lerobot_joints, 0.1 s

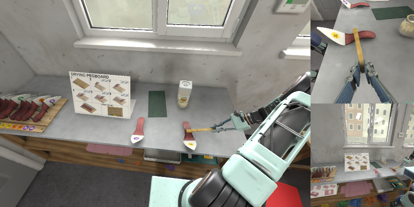R joints 44 64 1 83 33 69 11, 442 -187 51, 3 70 -72, 97 15 19, 13. Torso joints 408. Base. Head 6 49. Camera -3 142 762, 66 7 -75, 10 -99 0
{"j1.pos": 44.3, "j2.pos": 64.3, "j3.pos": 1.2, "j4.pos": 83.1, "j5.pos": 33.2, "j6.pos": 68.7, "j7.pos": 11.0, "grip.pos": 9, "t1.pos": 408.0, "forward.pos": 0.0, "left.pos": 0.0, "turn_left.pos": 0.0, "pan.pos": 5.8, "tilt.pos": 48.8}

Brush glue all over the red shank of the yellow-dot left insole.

{"j1.pos": 42.4, "j2.pos": 64.1, "j3.pos": 0.7, "j4.pos": 81.9, "j5.pos": 32.8, "j6.pos": 69.6, "j7.pos": 14.2, "grip.pos": 7, "t1.pos": 407.9, "forward.pos": 0.0, "left.pos": 0.2, "turn_left.pos": 0.0, "pan.pos": 5.6, "tilt.pos": 48.7}
